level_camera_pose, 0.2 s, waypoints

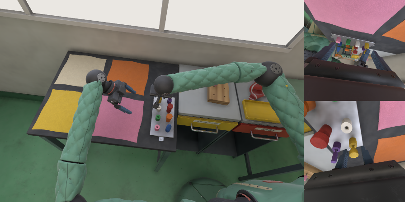R 105 791 504, 4 94 33, -99 0 12, 40. L -49 746 434, 70 70 -9, 13 0 99, 110. Base. Camera 1709, 6 86 51, 100 -7 0
R526698376504594533401500512040 L488687358570570491513500599110 B500500500

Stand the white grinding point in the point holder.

R529686377504594534401500512035 L488687358570571491512500599110
